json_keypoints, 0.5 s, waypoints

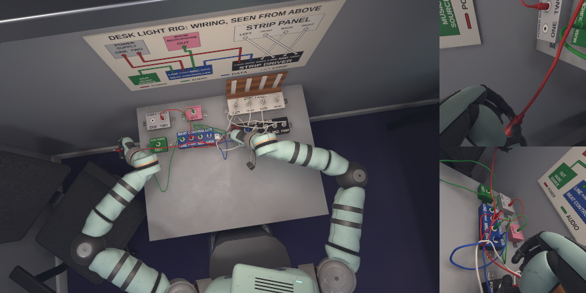R 580 -16 125, 0 0 -100, 70 71 0, 11, tips 14 22 90, 15 56 92, 6 36 62. L 600 422 163, -5 76 -65, -100 -7 0, 1, tips 14 -29 90, 16 -47 92, 5 -38 53. Base. Camera 393 59 1150, 17 -1 -99, -14 -99 -2
{"right": {"points": [579.3, -15.4, 245.1, 568.5, -26.8, 125.1, 590.5, -4.3, 125.1], "thumb": [14.2, 22.3, 90.4], "index": [14.7, 56.4, 91.6], "middle": [5.5, 36.3, 61.8]}, "left": {"points": [606.9, 330.5, 240.4, 589.9, 421.1, 162.8, 610.9, 422.6, 162.8], "thumb": [14.2, -28.6, 90.2], "index": [15.7, -46.8, 92.2], "middle": [5.3, -37.8, 52.8]}, "base": [0.0, 0.0, 0.000]}

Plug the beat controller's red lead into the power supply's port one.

{"right": {"points": [579.5, -15.5, 244.9, 568.5, -26.9, 124.9, 590.8, -4.2, 124.9], "thumb": [13.6, 22.3, 89.9], "index": [14.7, 56.2, 91.6], "middle": [5.5, 36.4, 61.9]}, "left": {"points": [646.2, 340.7, 266.5, 628.8, 397.2, 161.6, 648.6, 399.8, 161.6], "thumb": [15.9, -47.3, 78.9], "index": [19.4, -28.8, 78.6]}}
